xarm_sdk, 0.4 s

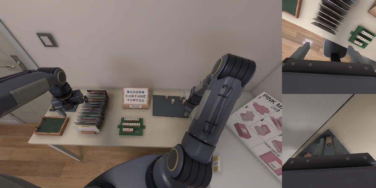R 352 -486 40, 0 0 -100, -51 86 0, 25. L 445 165 276, 0 0 -100, 0 -100 0, 110. Base. Camera 46 -27 776, 61 -22 -76, -34 -94 0
right.set_servo_cartesian([352.0, -486.0, 39.5, 179.9, -0.2, -149.3])
right.set_gripper_position(192)
left.set_servo_cartesian([444.5, 164.8, 275.7, -179.9, 0.1, 0.0])
left.set_gripper_position(850)
base.move(0.0, 0.0, 0.0)

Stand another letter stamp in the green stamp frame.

right.set_servo_cartesian([352.2, -485.4, 40.1, 179.8, -0.3, -148.9])
right.set_gripper_position(0)
left.set_servo_cartesian([444.5, 164.7, 275.7, -179.9, 0.0, 0.0])
